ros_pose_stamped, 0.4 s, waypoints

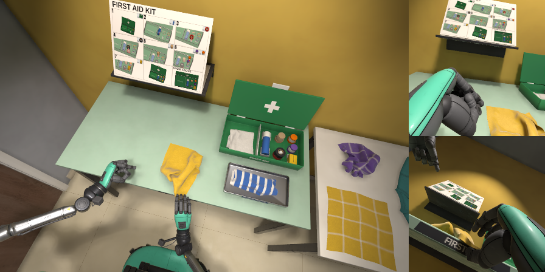R 460 -12 11, 94 31 -17, 17 5 99, 30, tips 15 23 124, 21 69 125, 4 67 125, -13 68 122, -28 67 109. L 504 196 173, 54 -65 -53, -83 -35 -43, 0, tips 21 -44 80, 17 -47 124, 6 -43 75, -10 -41 66, -23 -38 60. Base. Camera 272 -130 1019, 48 7 -87, 24 -97 5
right_pose: {position: {x: 0.4598, y: -0.0120, z: 0.0107}, orientation: {x: 0.451, y: 0.619, z: 0.523, w: 0.375}}
right_gripper: {position: 0.0296}
right_thumb: {thumb_x: 0.0152, thumb_y: 0.0235, thumb_z: 0.1243}
right_index: {index_x: 0.0208, index_y: 0.0688, index_z: 0.1252}
right_middle: {middle_x: 0.0039, middle_y: 0.0673, middle_z: 0.1254}
right_ring: {ring_x: -0.0128, ring_y: 0.0679, ring_z: 0.1217}
right_little: {little_x: -0.0280, little_y: 0.0674, little_z: 0.1090}
left_pose: {position: {x: 0.5042, y: 0.1958, z: 0.1734}, orientation: {x: 0.669, y: -0.564, z: 0.477, w: 0.084}}
left_gripper: {position: 0.0000}
left_thumb: {thumb_x: 0.0210, thumb_y: -0.0439, thumb_z: 0.0803}
left_index: {index_x: 0.0174, index_y: -0.0468, index_z: 0.1242}
left_middle: {middle_x: 0.0061, middle_y: -0.0435, middle_z: 0.0747}
left_ring: {ring_x: -0.0098, ring_y: -0.0405, ring_z: 0.0663}
left_little: {little_x: -0.0226, little_y: -0.0384, little_z: 0.0597}
base: {forward: 0.0000, left: 0.0000, turn_left: 0.000}

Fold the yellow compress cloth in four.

right_pose: {position: {x: 0.4587, y: -0.0119, z: 0.0101}, orientation: {x: 0.451, y: 0.619, z: 0.523, w: 0.375}}
right_gripper: {position: 0.0173}
right_thumb: {thumb_x: 0.0153, thumb_y: 0.0296, thumb_z: 0.1243}
right_index: {index_x: 0.0207, index_y: 0.0624, index_z: 0.1252}
right_middle: {middle_x: 0.0039, middle_y: 0.0592, middle_z: 0.1254}
right_ring: {ring_x: -0.0128, ring_y: 0.0598, ring_z: 0.1217}
right_little: {little_x: -0.0275, little_y: 0.0592, little_z: 0.1090}
left_thumb: {thumb_x: 0.0215, thumb_y: -0.0445, thumb_z: 0.0810}
left_index: {index_x: 0.0172, index_y: -0.0476, index_z: 0.1248}
left_middle: {middle_x: 0.0063, middle_y: -0.0437, middle_z: 0.0747}
left_ring: {ring_x: -0.0099, ring_y: -0.0398, ring_z: 0.0665}
left_little: {little_x: -0.0225, little_y: -0.0384, little_z: 0.0596}
base: {forward: 0.0004, left: -0.0003, turn_left: 0.000}
